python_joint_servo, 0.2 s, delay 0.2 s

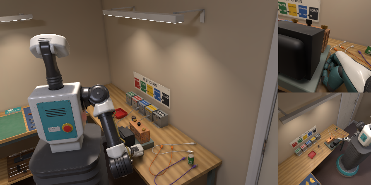R joints -45 12 99 -67 -37 140, 208 -355 10, 52 -1 -85, 32 -92 20, 0, tips 15 37 106, 20 52 102, 6 43 74, -10 40 67, -22 39 60. Torso joints 458. Base. Camera -981 -287 997, 91 -9 -41, -12 -99 -6
arm.servo_j([-0.779, 0.217, 1.736, -1.174, -0.645, 2.435])
arm.gripper.move(0.000)
arm.move_thumb(0.015, 0.037, 0.106)
arm.move_index(0.020, 0.052, 0.102)
arm.move_middle(0.006, 0.043, 0.074)
arm.move_ring(-0.010, 0.040, 0.067)
arm.move_little(-0.022, 0.039, 0.060)
torso.move(0.458)
base.move(0.000, 0.000, 0.000)

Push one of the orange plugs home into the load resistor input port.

arm.servo_j([-0.785, 0.222, 1.735, -1.187, -0.642, 2.460])
arm.move_thumb(0.018, 0.044, 0.103)
arm.move_index(0.019, 0.051, 0.105)
arm.move_middle(0.006, 0.043, 0.071)
arm.move_ring(-0.010, 0.040, 0.064)
arm.move_little(-0.021, 0.039, 0.058)
base.move(0.001, 0.000, 0.002)
